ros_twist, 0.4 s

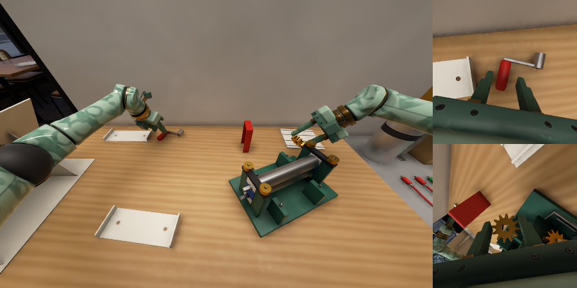R 602 -297 108, 9 66 -75, -43 -65 -63, 48. L 726 267 52, 39 -15 -91, -34 -94 1, 42. Base. Head 1 42. Camera 199 1 448, 74 1 -67, 1 -100 0

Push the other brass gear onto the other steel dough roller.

right_twist: {linear: {x: -0.145, y: -0.143, z: 0.089}, angular: {x: 0.42, y: 1.37, z: -0.51}}
right_gripper: {position: 0.039}
left_twist: {linear: {x: 0.000, y: 0.000, z: 0.000}, angular: {x: 0.00, y: 0.00, z: 0.00}}
left_gripper: {position: 0.042}
cmd_vel: {linear: {x: 0.000, y: 0.000}, angular: {z: 0.000}}
head: {pan: 0.00, tilt: 0.00}
